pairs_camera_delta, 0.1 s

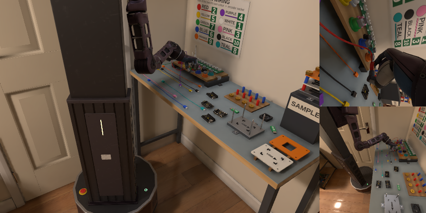R 201 -195 1387, 40 91 8, 84 -40 37, 0, tips 14 29 89, 16 47 91, 6 38 53, -9 37 47, -18 35 43. Base. Camera 1446, 1 -85 -53

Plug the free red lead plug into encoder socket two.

position x=-10 y=+38 z=+6 rotation rx=-11.7 ry=+0.7 rz=+0.7 grip=-1 thumb thumb_x=+2 thumb_y=+13 thumb_z=-7 index index_x=+3 index_y=-13 index_z=-8 middle middle_x=+0 middle_y=+0 middle_z=+0 ring ring_x=+0 ring_y=+0 ring_z=-1 little little_x=+0 little_y=+0 little_z=+0 | base forward=+0 left=+0 turn_left=+0.0
